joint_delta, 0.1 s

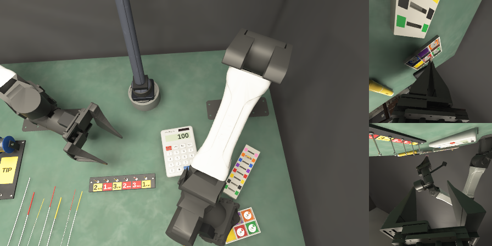R joints 51 -61 173 -11 78 -6, 206 -72 112, 45 88 -18, -89 44 -6, 75. L joints 29 13 116 35 130 -1, 392 242 43, 49 47 -74, 24 74 63, 2. Camera 393 120 701, -38 1 -92, 6 100 -2

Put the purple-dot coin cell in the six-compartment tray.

L500503506492500499498
